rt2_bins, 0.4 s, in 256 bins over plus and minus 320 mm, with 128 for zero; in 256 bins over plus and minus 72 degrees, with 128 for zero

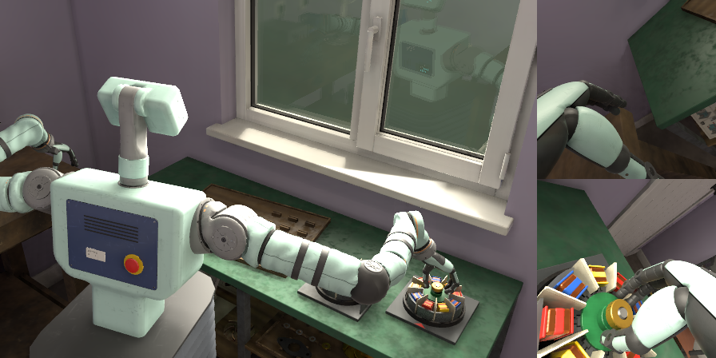R 374 -687 840, -1 0 -100, 6 -100 0, 37, tips 12 14 104, 21 64 106, 5 64 105. L 357 457 970, 0 0 -100, -100 0 0, 81, tips 13 10 103, 18 -89 104, 3 -90 105. Base. Camera -833 -640 1782, 82 29 -49, 34 -94 1

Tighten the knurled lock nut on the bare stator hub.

0 128 129 128 129 128 212 140 128 129 128 128 128 128 128 128 128 128 128 128 128 128 128 0 128 128 128 128 128 128 128 128 128 128 128 128
